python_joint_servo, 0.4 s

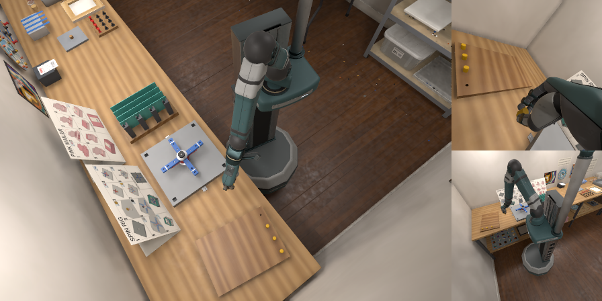R joints 51 28 130 -16 1, 369 -362 961, 2 0 -100, 61 -79 1, 6, tips 14 34 124, 24 54 126, 5 56 125. Torso joints 720. Base. Camera 728 -453 2100, -41 10 -90, 40 91 -8
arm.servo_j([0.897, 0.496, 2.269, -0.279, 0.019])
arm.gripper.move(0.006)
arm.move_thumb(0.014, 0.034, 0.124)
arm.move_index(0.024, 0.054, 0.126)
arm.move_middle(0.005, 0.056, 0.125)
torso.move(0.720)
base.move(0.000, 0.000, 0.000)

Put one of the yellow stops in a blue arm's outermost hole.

arm.servo_j([1.162, 0.477, 2.325, -0.330, 0.019])
arm.gripper.move(0.000)
arm.move_thumb(0.017, 0.054, 0.117)
arm.move_index(0.021, 0.042, 0.121)
arm.move_middle(0.005, 0.046, 0.120)
